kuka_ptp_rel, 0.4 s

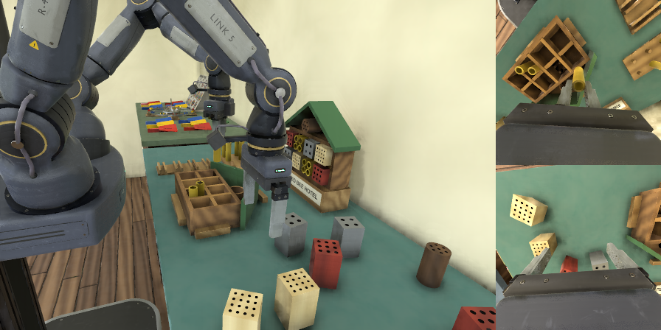R joints 5 25 -16 105 -17 46 -8, 423 -346 936, 0 0 -100, -1 100 0, 110. L joints -5 41 26 97 -40 62 6, 458 59 969, 0 1 -100, 70 71 1, 23. Torso joints 541. Base. Camera 223 -758 1201, 36 87 -35, 93 -36 4

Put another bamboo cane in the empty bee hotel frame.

L: PTP_REL {A1 -12.76, A2 3.94, A3 0.31, A4 1.08, A5 0.75, A6 -0.91, A7 13.78}
L: GRIP(13.1)
